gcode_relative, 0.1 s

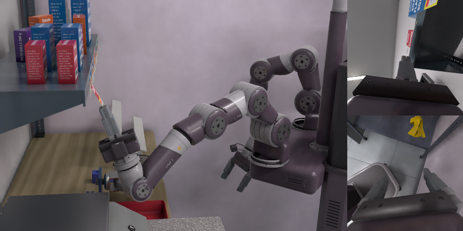R 309 -66 654, 31 41 -86, 91 -39 14, 94. L 289 712 1171, 30 19 94, 69 63 -35, 0. Base. Camera -482 1559 1542, 53 -79 -32, -83 -56 1

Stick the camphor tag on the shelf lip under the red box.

T2 G91 G1 X6.7 Y6.1 Z0.1 A0.8 B-0.8 C-0.1 S0.0
